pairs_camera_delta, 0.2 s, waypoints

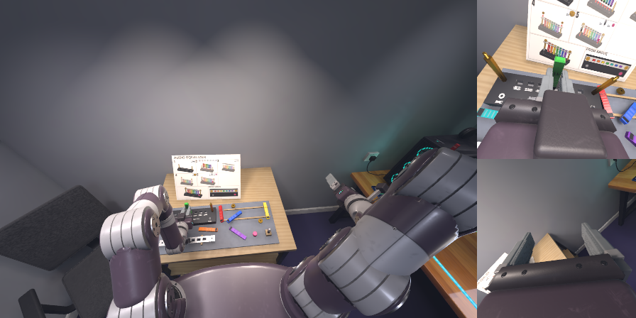R 410 103 640, 20 -33 92, 84 55 1, 94. L -281 276 870, -8 -38 92, 100 -7 6, 17. Base. Camera 927, 0 -72 -70

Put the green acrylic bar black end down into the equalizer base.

R: position x=+0 y=+0 z=+0 | L: position x=-1 y=+1 z=+6 rotation rx=+0.4 ry=+0.3 rz=+0.3 grip=-17 | base forward=+0 left=+0 turn_left=+0.0
